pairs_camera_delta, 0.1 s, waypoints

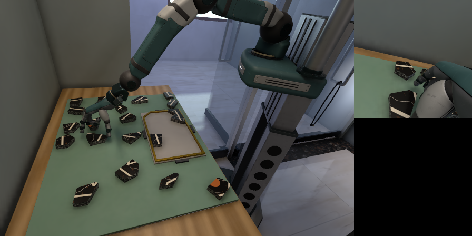R -308 53 698, -14 96 24, -99 -15 4, 61, tips 15 -5 124, 15 98 125, 6 44 74. Base. Camera 515, 11 -82 -56

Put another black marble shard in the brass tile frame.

position x=-1 y=+6 z=+4 rotation rx=+0.4 ry=-0.2 rz=-0.1 grip=-1 thumb thumb_x=+0 thumb_y=+0 thumb_z=+0 index index_x=+0 index_y=+0 index_z=+0 middle middle_x=+0 middle_y=+0 middle_z=+0 | base forward=+0 left=+0 turn_left=+0.0
